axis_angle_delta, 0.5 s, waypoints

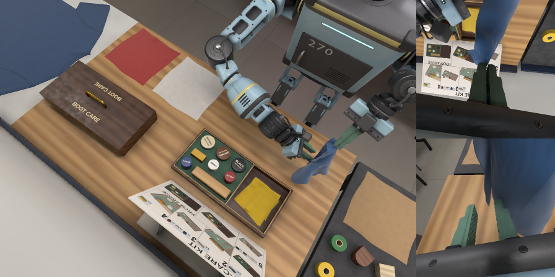R 408 127 114, -22 82 -53, 96 27 0, 26. L 449 145 315, 56 -14 -81, 25 97 0, 2. Base. Camera 926 -31 969, -37 -19 -91, -56 82 6

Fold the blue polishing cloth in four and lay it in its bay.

right position: 0.0 0.0 0.0; rotation: -0.16 -0.12 -0.98 0.2
left gripper: 0.5
base: 0.0 0.0 0.0
